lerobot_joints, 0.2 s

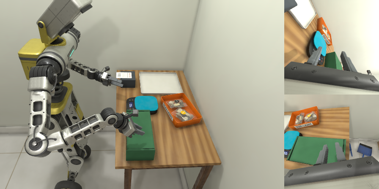R joints 10 60 -11 116 -123 57 8, 491 -300 187, 67 27 -69, 37 -93 0, 23. L joints -36 26 -18 129 -71 -12 -41, 355 150 131, 95 -29 -10, -7 -53 84, 59. Torso joints 469. Base. Camera 452 -982 971, 4 77 -63, 100 1 7
{"right_j1.pos": 9.6, "right_j2.pos": 59.7, "right_j3.pos": -10.8, "right_j4.pos": 116.5, "right_j5.pos": -123.0, "right_j6.pos": 56.9, "right_j7.pos": 8.1, "right_grip.pos": 21, "left_j1.pos": -36.2, "left_j2.pos": 25.7, "left_j3.pos": -17.7, "left_j4.pos": 128.7, "left_j5.pos": -71.2, "left_j6.pos": -12.5, "left_j7.pos": -40.9, "left_grip.pos": 53, "t1.pos": 468.6, "forward.pos": 0.0, "left.pos": 0.0, "turn_left.pos": 0.0}

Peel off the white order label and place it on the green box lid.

{"right_j1.pos": 15.6, "right_j2.pos": 57.3, "right_j3.pos": -15.4, "right_j4.pos": 116.4, "right_j5.pos": -123.7, "right_j6.pos": 62.7, "right_j7.pos": 9.0, "right_grip.pos": 21, "left_j1.pos": -43.0, "left_j2.pos": 16.7, "left_j3.pos": -12.0, "left_j4.pos": 129.2, "left_j5.pos": -87.1, "left_j6.pos": -11.0, "left_j7.pos": -25.5, "left_grip.pos": 49, "t1.pos": 469.8, "forward.pos": 0.0, "left.pos": 0.0, "turn_left.pos": 0.0}
